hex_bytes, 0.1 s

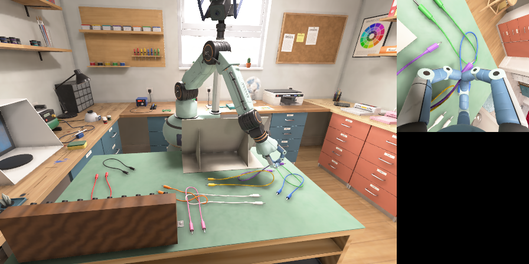R 361 433 689, 58 81 -4, 40 -33 -85, 1, tips 0 -10 133, 5 2 130, -6 7 134. Base. Camera 1339, 0 38 93, 100 -1 0

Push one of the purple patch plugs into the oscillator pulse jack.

85E8D77367C37F27E5FFF80080080080080080080B7F77F4800800800
